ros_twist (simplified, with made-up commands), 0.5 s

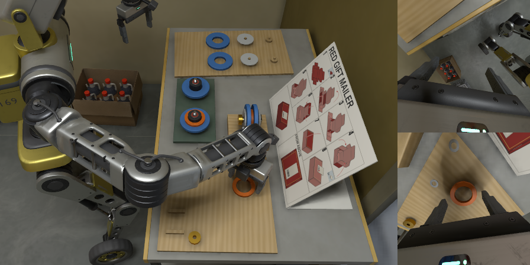R 499 -382 48, 0 0 -100, 61 -79 0, 81. L 321 263 141, 0 0 -100, -84 -54 0, 110. Base. Camera 234 -788 909, 17 57 -80, 96 -29 0

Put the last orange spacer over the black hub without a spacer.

right_twist: {linear: {x: -0.001, y: -0.002, z: -0.011}, angular: {x: 0.00, y: 0.00, z: 0.00}}
right_gripper: {position: 0.081}
left_twist: {linear: {x: 0.000, y: 0.000, z: 0.000}, angular: {x: 0.00, y: 0.00, z: 0.00}}
left_gripper: {position: 0.110}
cmd_vel: {linear: {x: 0.000, y: 0.000}, angular: {z: 0.000}}
